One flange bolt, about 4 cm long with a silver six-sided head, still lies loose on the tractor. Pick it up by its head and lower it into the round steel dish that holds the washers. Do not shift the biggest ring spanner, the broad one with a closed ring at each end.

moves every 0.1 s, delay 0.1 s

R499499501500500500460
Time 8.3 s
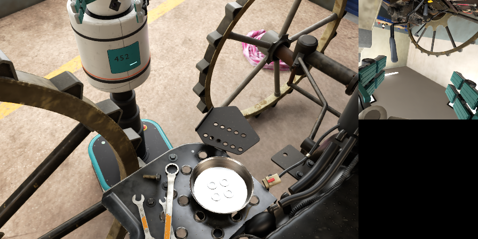C550 R461606410496507400600495496120e426534559

R499501499501501499460
R500504495503503496460
R501509491505506494460
R502514488508508492460
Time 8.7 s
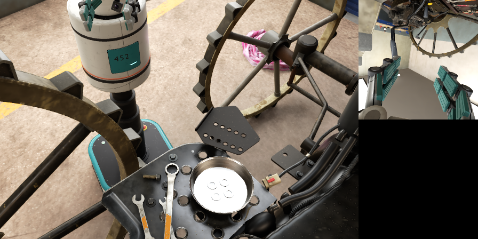C550 R461608408493510401599491492072e426534557

R503518486510509490471
R503520486510510490500
R503522487510511489500
R503523487510511489500
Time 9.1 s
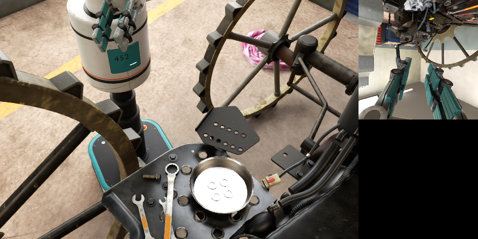C550 R463618401480528406594477474036e432531542

R503523487511511489500
R504524488511511489500
R504525488510511489500
R504525488510512489500
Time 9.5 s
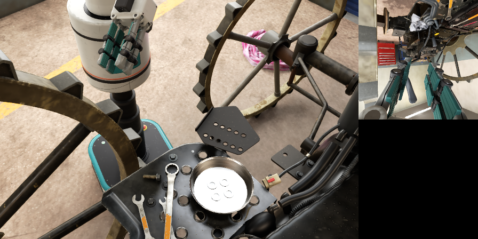C550 R465628396472544414585469457036e438531532

R504525488510512489500
R504526489510511489500
R505526490510511489500
R505526490510511488500
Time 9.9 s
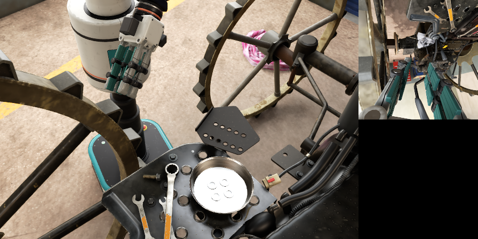C550 R468640390467560428570464438036e444533519

R505527489510511489500
R505527489510511489500
R506527490510512489500
R506526491510512489500
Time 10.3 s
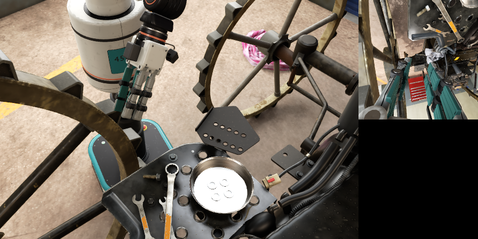C550 R471655385467578446548465420036e451538503

R506526490509511489500
R505526490509511489500
R505526491510511489500
R505526491510512489500
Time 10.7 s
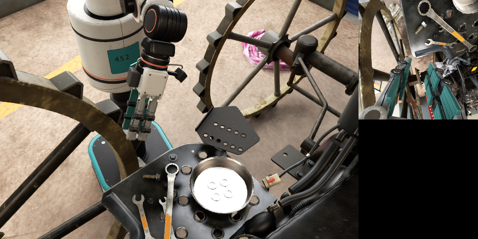C550 R474667380473589464528471408036e454543490

R506526491509512489500
R506526492509512489500
R505526493510511489500
R504526493510511489500
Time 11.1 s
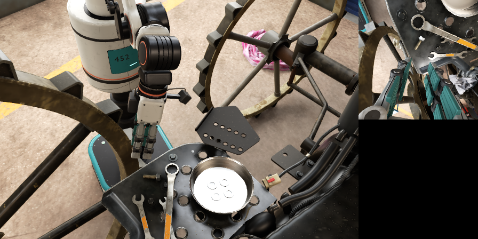C550 R477680376483597482506482402036e456551478

R504524494509511490500
R503522496508510491500
R502517497507508492500
R502513498505506494500
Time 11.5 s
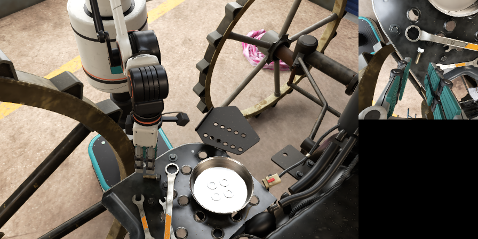C550 R479689374494600495491494401036e456558469

R501509500504504496500
R501506501502503497500
R500502501501502498500
hold
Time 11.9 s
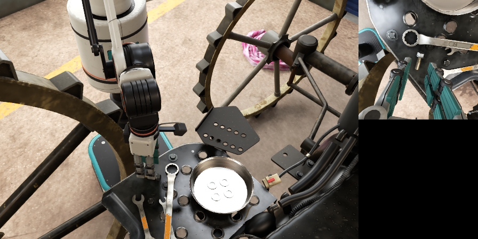C550 R479693373500600500485500401036e455562464

hold
hold
hold
R499498501
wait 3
R502502501
R504506500500499500500
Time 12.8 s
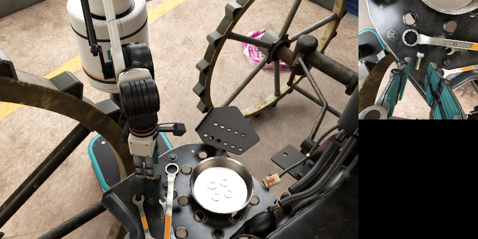C550 R479693373500600500485500401036e455562464

R505510500500498500500
R504513500
R502513501
R500510501
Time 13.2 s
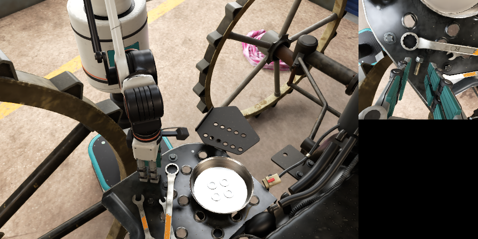C550 R481699372500600500486500401036e456566461

R500507501
R500505501
R500503501
R500501501
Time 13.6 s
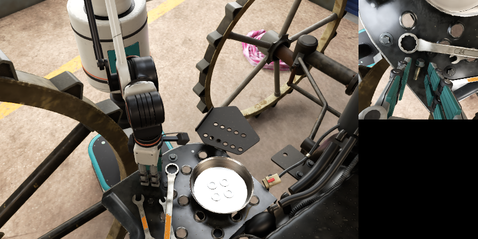C550 R481702372500600500486500401036e457567460

hold
R499499501500500500464
hold
hold
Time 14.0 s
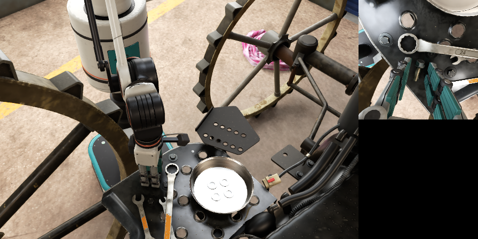C550 R481703372500600500486500401035e457568459

hold
hold
hold
R500492501
R500485501
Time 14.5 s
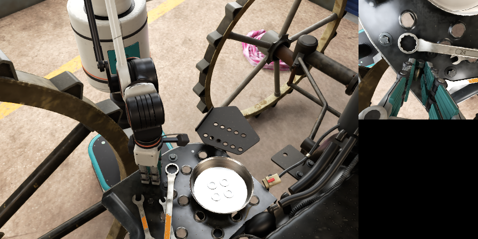C550 R481703372500600500486500401020e457567460

R501477501500499500500
R503470501499497500500
R511465498499493500500
R521464495500490500500
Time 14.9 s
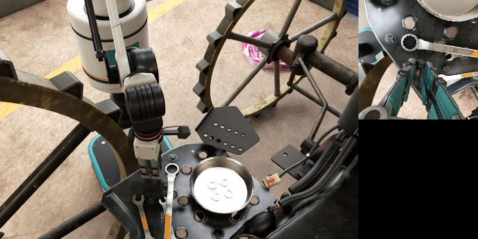C550 R482692372500600500490500401020e456561465

R531473492500489500500
R539484490500490500500
R543492488500491500500
R544498488500491499500
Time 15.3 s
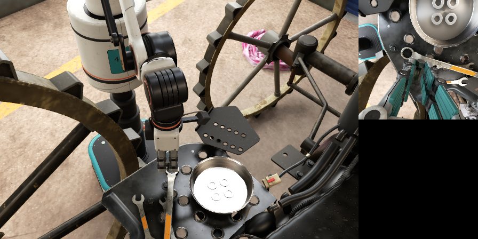C550 R495682369499600500504500400020e460562466

R543503489499492499500
R541506490499492499500
R535510492499492499500
R527513493500493500500
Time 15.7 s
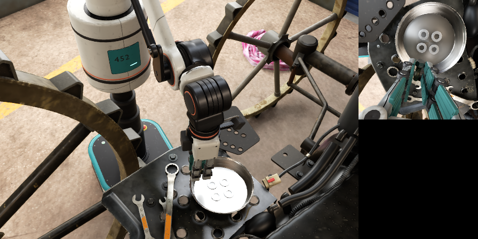C550 R514684363500600500517500401020e469570462

R516513496500496500500
R507510498500498499500
R501505500
hold
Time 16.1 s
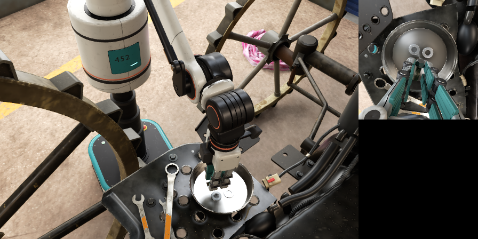C550 R523690361500600500524500403020e474577458

hold
hold
hold
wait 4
R498503500
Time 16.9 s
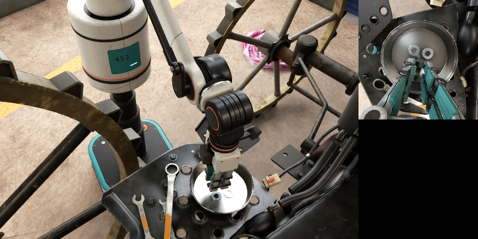C550 R523690361500600500524500403020e474577458

R498509500
R498512500
R498511501
R499508501
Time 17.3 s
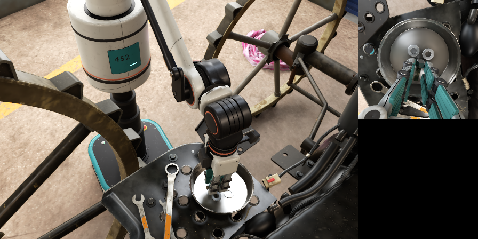C550 R522695360500600500524500403020e475580457

R499506501
R499504501
R499502500
hold
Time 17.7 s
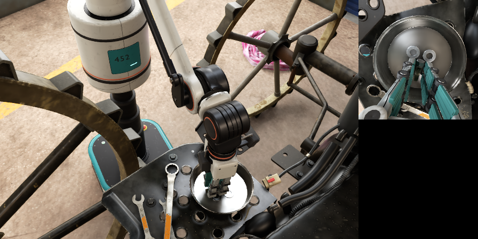C550 R522698361500600500524500403020e475581456

hold
hold
R499498501499500500511
hold
hold
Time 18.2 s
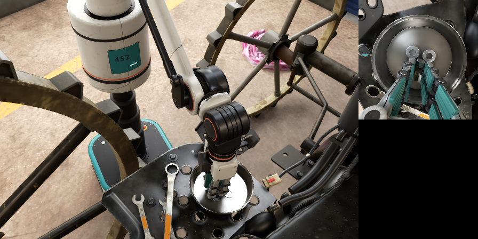C550 R522698360500600500524500403022e475581456

hold
R499496501
R499491501
R499483501
